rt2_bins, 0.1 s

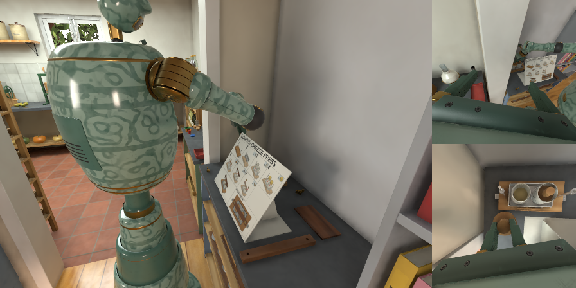R 564 -198 223, 31 -11 -94, -45 -89 -5, 25. L 464 301 571, 40 -80 -45, -91 -40 -10, 110. Base. Camera -392 -657 593, 77 51 -38, 55 -83 -1

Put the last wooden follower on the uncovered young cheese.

0 132 116 128 127 129 142 211 128 128 128 128 128 128 0 128 128 128
